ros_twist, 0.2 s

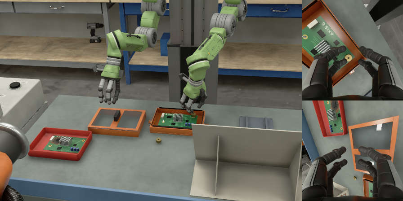R 535 -288 136, 46 -10 -88, -88 10 -46, 29, tips 19 -23 147, 18 22 146, -18 22 146, -18 -22 146. L 429 57 71, -29 -11 -95, -75 64 16, 30, tips 18 23 147, 18 -23 147, -18 -22 146, -18 23 147. Base. Camera 1821 212 917, -84 -20 -50, -21 98 -5

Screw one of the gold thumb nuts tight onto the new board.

right_twist: {linear: {x: 0.000, y: 0.000, z: 0.000}, angular: {x: 0.00, y: 0.00, z: 0.00}}
right_gripper: {position: 0.029}
right_thumb: {thumb_x: 0.000, thumb_y: 0.000, thumb_z: 0.000}
right_index: {index_x: 0.000, index_y: 0.000, index_z: 0.000}
right_middle: {middle_x: 0.000, middle_y: 0.000, middle_z: 0.000}
right_ring: {ring_x: 0.000, ring_y: 0.000, ring_z: 0.000}
left_twist: {linear: {x: 0.001, y: 0.006, z: -0.003}, angular: {x: 0.72, y: 0.23, z: 2.00}}
left_gripper: {position: 0.030}
left_thumb: {thumb_x: 0.000, thumb_y: 0.000, thumb_z: 0.000}
left_index: {index_x: 0.000, index_y: 0.000, index_z: 0.000}
left_middle: {middle_x: 0.000, middle_y: 0.000, middle_z: 0.000}
left_ring: {ring_x: 0.000, ring_y: 0.000, ring_z: 0.000}
cmd_vel: {linear: {x: 0.000, y: 0.000}, angular: {z: 0.00}}
